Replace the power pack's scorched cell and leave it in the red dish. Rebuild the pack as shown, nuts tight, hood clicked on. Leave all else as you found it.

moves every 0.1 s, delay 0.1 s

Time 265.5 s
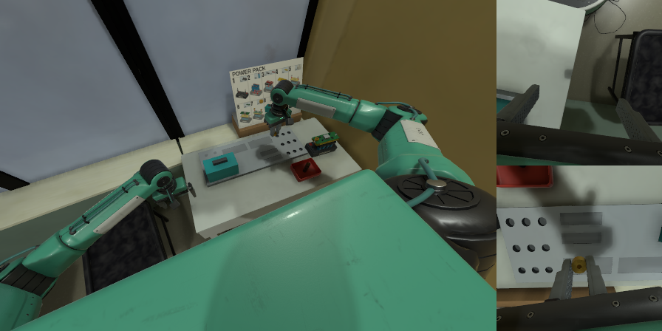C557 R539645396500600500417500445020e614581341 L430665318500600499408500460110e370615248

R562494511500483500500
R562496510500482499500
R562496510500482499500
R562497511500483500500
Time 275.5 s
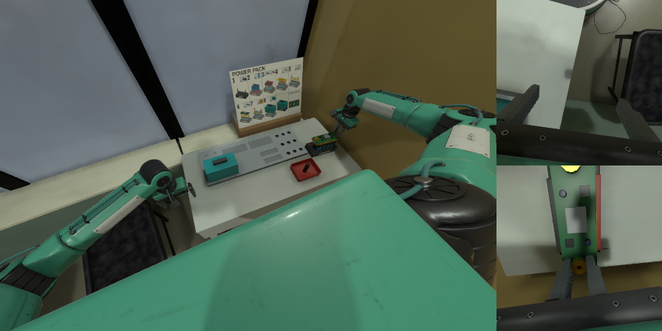C557 R619662411500600499490501600020e632573325 L430665318500600499408500460110e370615248

R500499499500559500500
R500499499500559500500e498499502
R500499499500559500500
R500499499500555500500
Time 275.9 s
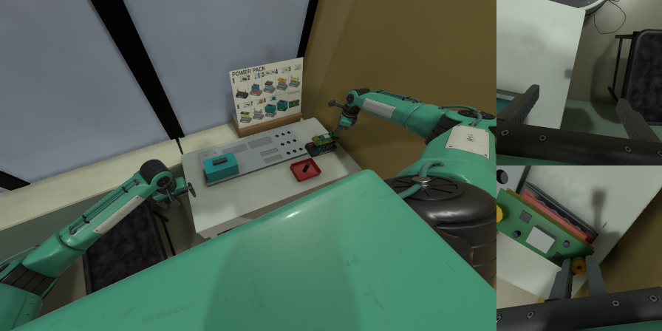C557 R619663411500600499563501578020e632573325 L430665318500600499408500460110e370615248

R500499499500534500500
R500499499500512500500
hold
hold
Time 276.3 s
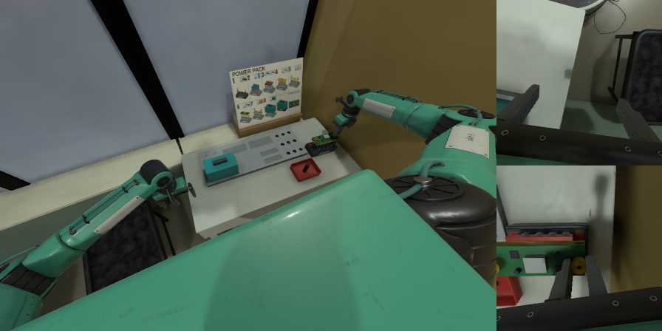C557 R619663411500600499589501546020e632573325 L430665318500600499408500460110e370615248

R500499499500500500510
hold
hold
hold
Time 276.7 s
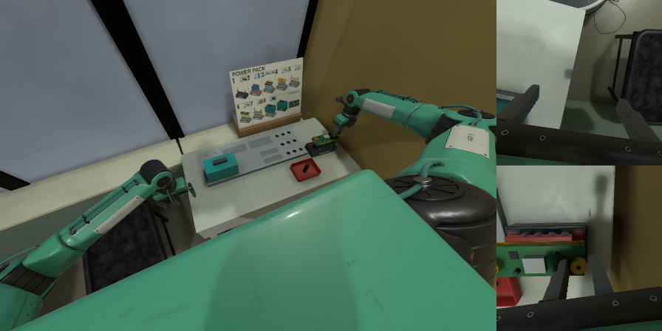C557 R619663411500600499589501546030e632573325 L430665318500600499408500460110e369615248

R499498498500496500500
R499498498500476500500
R500498499500454500500
R500498499500444500500
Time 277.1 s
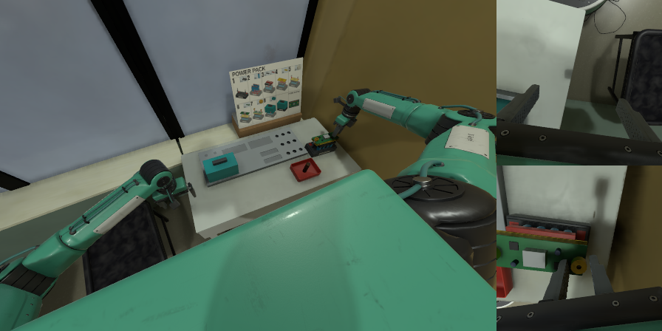C557 R619663411500600499568501574030e632573325 L430665318500600499408500460110e369615248

R499498499501442500500
R499499498501441500500e499499503
R500498498500442500500
R500498499500442500500
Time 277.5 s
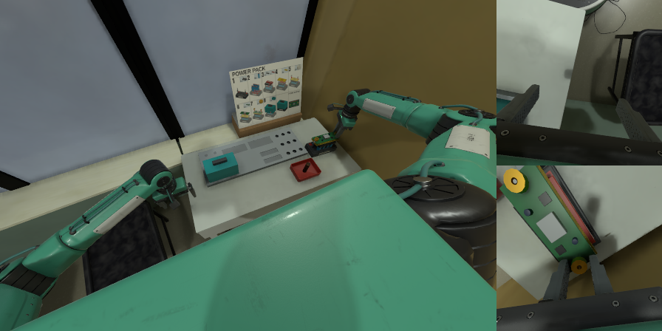C557 R619662411500600499477501597030e632573325 L430665318500600499408500460110e369615248

R499498499500442500500
R499498499500441500500
R500498499500441500500
R500499498500442500500
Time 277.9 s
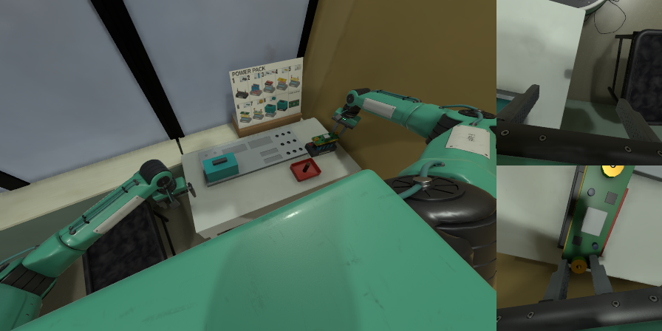C557 R619662411500600499416500553030e632573324 L430665318500600499408500460110e369615248

R499499498500442500500e498499502
R499498499500442500500
R500497500501442500500
R500499499501442500500
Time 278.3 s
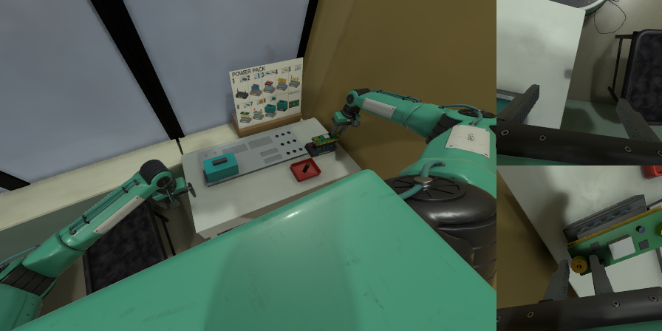C557 R619662411500600500408500460030e632573325 L430665318500600499408500460110e369615248

R500499498500442500500
R499498498500441500500
R499498499500445500500e498499503
R500498499500466499500
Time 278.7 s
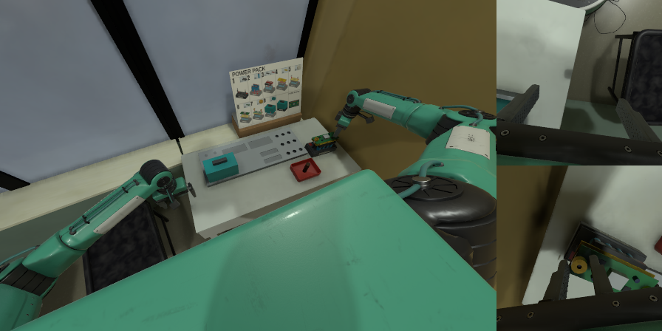C557 R619662411500600499466499406030e632572325 L430665318500600499408500460110e369615248

R500498499501488500500
hold
R500499498500500500500
hold
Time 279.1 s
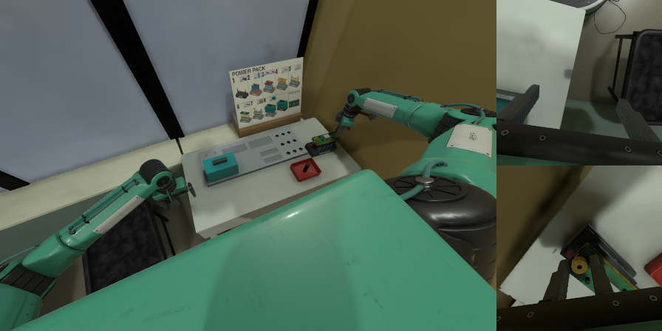C557 R619662411500600500470499405030e633572325 L430664318500600499408500460110e369615248

R499498499500500500471
hold
hold
hold
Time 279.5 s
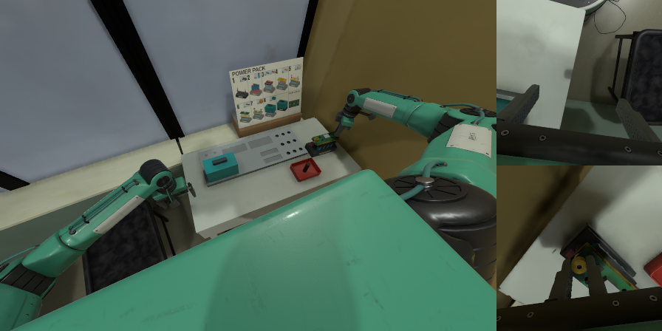C557 R619662410500600499470499405020e633572325 L430664318500600499408500460110e369615248

R500498499500504500500
R500498499500525499500
R499498499500546499500
R499499499500556500500
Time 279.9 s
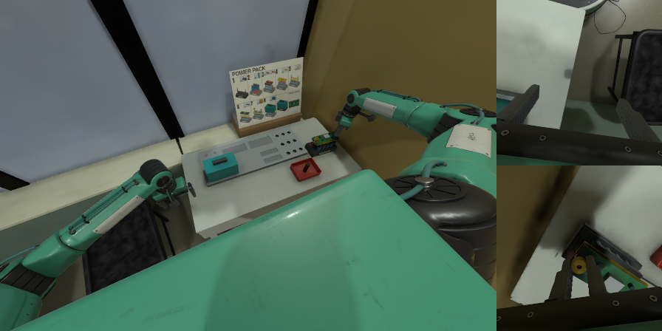C557 R619662411500600499431500428020e633572325 L430664318500600499408500460110e369615248

R499499499501558500500
R499499499500558500500
R499499499500559500500
R499499499500559500500e498499502
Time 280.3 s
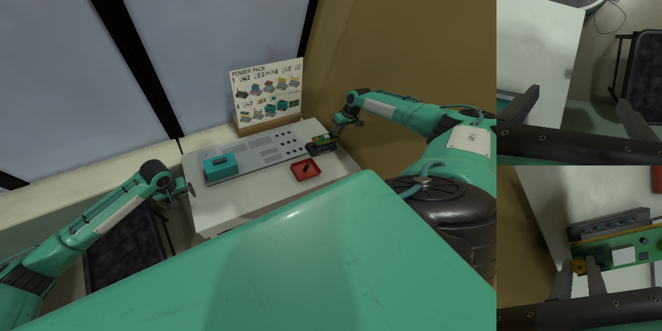C557 R619662411500600500400500496020e633573324 L430665318500600499408500460110e369615248

R499499499500558500500
R499499499500558500500
R499499499500558500500
R499499499500558499500
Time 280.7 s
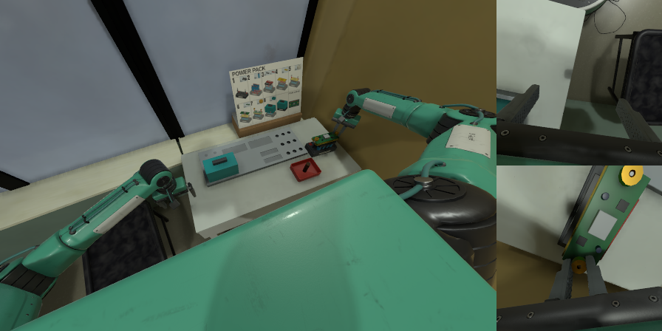C557 R619662411500600499432501574020e633573325 L430665318500600499408500460110e369615248

R499499499500559499500
R499499499500559500500
R499499499500558500500e497500504
R499499499500558500500
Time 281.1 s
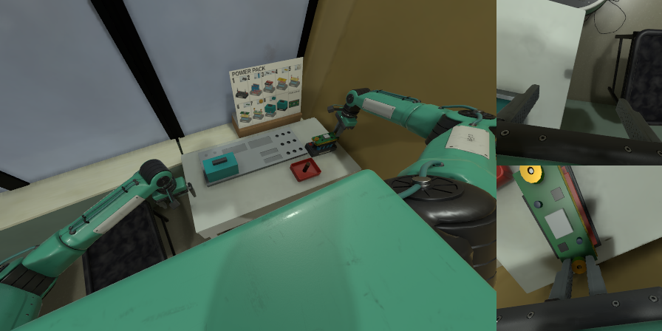C557 R619662411500600499524501597020e632573325 L430665318500600499408500460110e369615248

R499499499500559500500
R499499499500558500500
R499499499500554500500
R499499499500534500500
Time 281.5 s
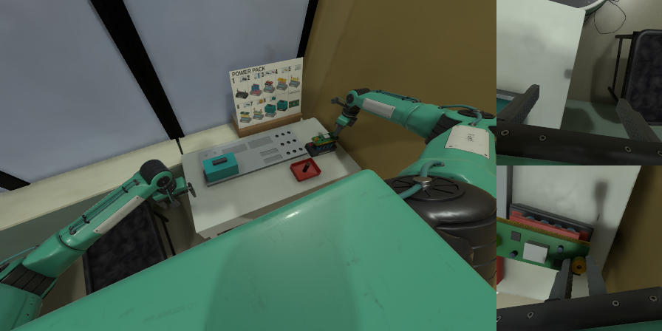C557 R619662411500600499587501550020e632573325 L430665318500600499408500460110e369615248

R499499499500513500500
hold
hold
R499499499500499500510
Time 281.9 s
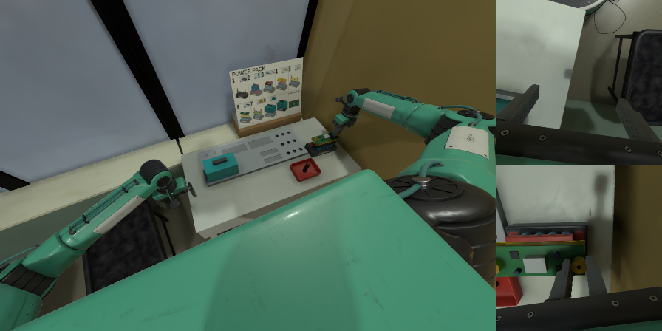C557 R619662411500600499589501546020e632573325 L430665318500600499408500460110e369615248

hold
hold
R500498499
R500498499500496500500
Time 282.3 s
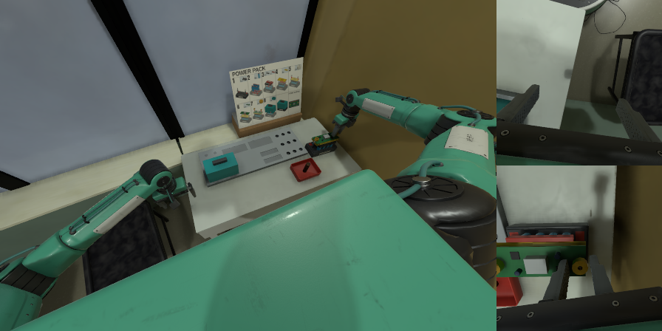C557 R619663411500600499589501546030e632574325 L430665318500600499408500460110e369615248

R500498498500476500500
R500498498500454500500
R500498499500444500500e498499502
R500498499501442500500
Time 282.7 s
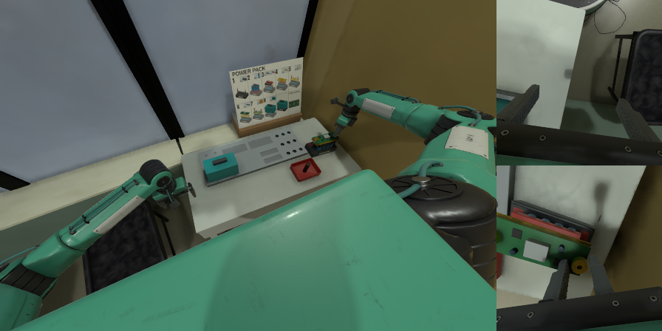C557 R619662411500600499540501591030e632573325 L430665318500600499408500460110e369615248

R500498499501442500500
R500499498500442500500
R499499498500442500500
R499499498500442500500
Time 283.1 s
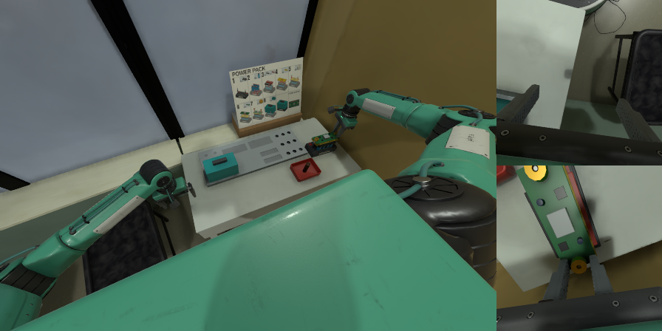C557 R619663411500600500466500594030e632573324 L430665318500600499408500460110e369615248

R500498499500441500500e498499503
R500498499500441500500
R500498499500442500500
R499499499500442500500
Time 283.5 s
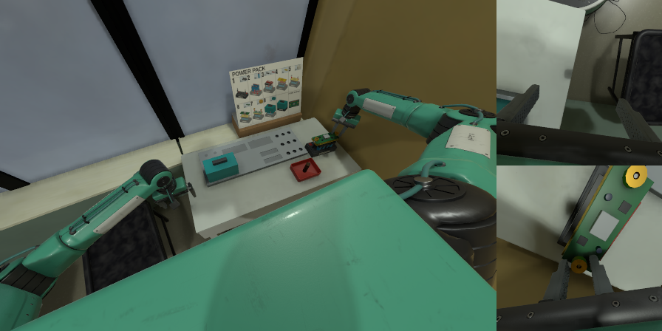C557 R619662411500600500406500534030e633573324 L430665318500600499408500460110e369615248

R499499499500442500500
R500498498500442500500
R500498498500442500500e498500503
R500498499500441500500
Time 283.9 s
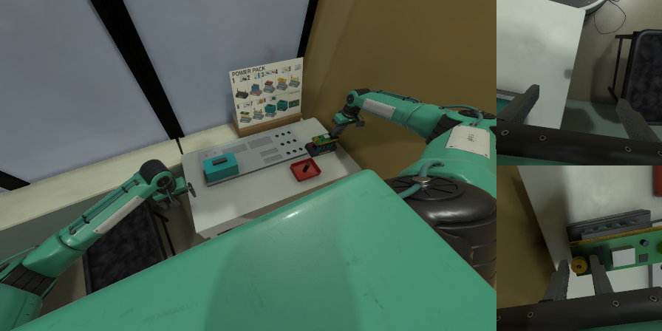C557 R619662411500600499419499441030e632573325 L430665318500600499408500460110e369615248

R499498499501441500500
R499499499501446500500
R500499499500466500500
hold
